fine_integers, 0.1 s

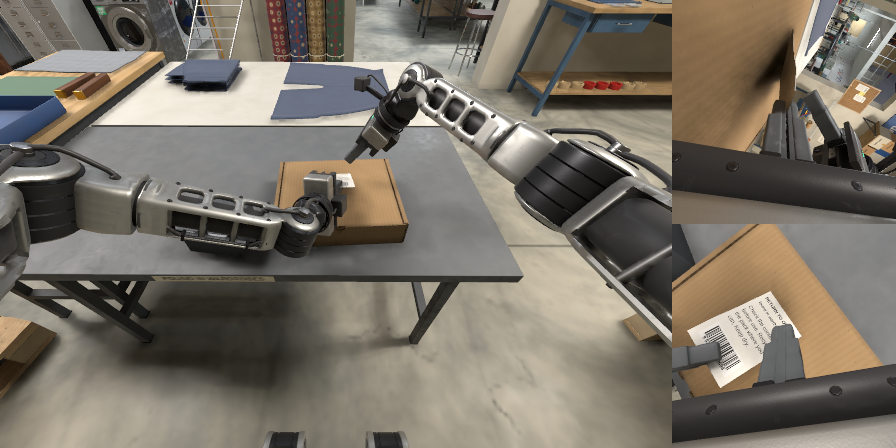R 647 -35 127, 20 54 -82, 94 -35 -1, 0. L 565 -2 107, 90 -30 -32, 34 2 94, 0. Base. Head 0 48. Camera 119 0 480, 67 0 -74, 0 -100 0
64652,-3486,12700,-22212,-15404,-6962,0,56459,-179,10702,15225,12511,7516,13,0,0,0,-5,8377

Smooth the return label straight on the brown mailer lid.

64562,-2162,11506,-22210,-15405,-6980,0,56177,-275,9952,15222,12504,7514,0,1,4,0,-12,8377
